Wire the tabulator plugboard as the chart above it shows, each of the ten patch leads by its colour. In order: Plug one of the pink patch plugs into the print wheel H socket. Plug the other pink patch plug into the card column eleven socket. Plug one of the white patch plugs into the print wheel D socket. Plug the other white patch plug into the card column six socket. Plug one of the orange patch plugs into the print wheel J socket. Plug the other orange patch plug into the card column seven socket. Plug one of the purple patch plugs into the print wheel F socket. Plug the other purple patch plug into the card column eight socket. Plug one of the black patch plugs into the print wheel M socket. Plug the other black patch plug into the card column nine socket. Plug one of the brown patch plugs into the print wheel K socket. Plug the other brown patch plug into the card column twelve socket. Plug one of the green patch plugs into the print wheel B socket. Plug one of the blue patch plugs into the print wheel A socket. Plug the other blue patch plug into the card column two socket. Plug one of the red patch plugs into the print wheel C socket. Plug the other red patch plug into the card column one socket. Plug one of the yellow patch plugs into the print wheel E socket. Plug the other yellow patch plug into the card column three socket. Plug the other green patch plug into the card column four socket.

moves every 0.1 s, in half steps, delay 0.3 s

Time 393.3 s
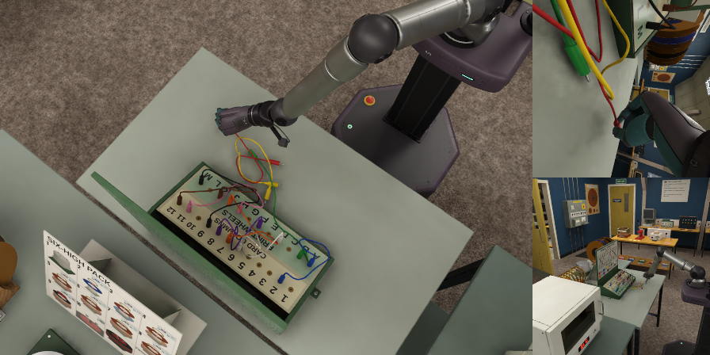C571 R467828412456565562419500442001t515535625i516558626m506545563r490541557l479541551e557716404

R535344448488490502500
R537344447481486504500
R537344449475484503500t501509497i502491497
R534342454471480502500t501510497i502490497r500500499
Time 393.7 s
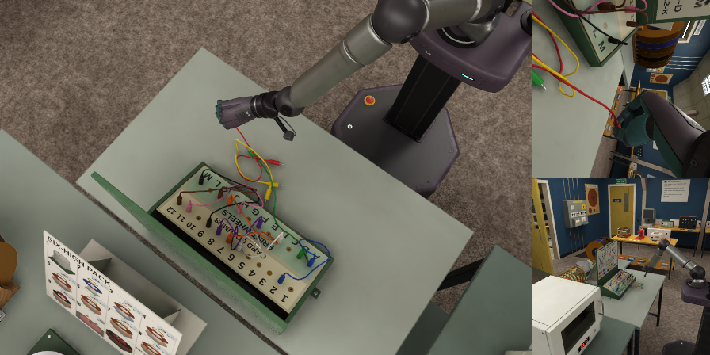C571 R470803405454567558420497440001t515535624i516558626m506545564r490543557l478541552e567697405

R533342462466476499500t501512496i502488496m500500499l500500499e565398600
R530340470464472497500t501513496i502487495e560408621
R527344477462472495500t501515495i502485494e553422634
R522352483461472493500t501516495i502484494e544440635
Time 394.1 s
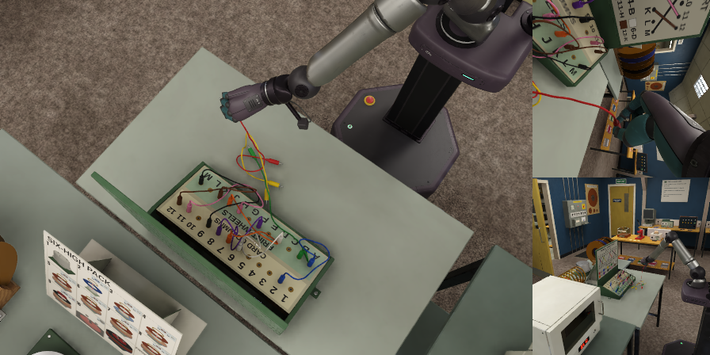C571 R476778396447574542427486433001t515535624i516558626m506545564r490543557l478541552e580678416

R518360486463472489500
R513366492463472487500t502517494
R509368495466470485500t502516494
R506362501464468481500e509496614
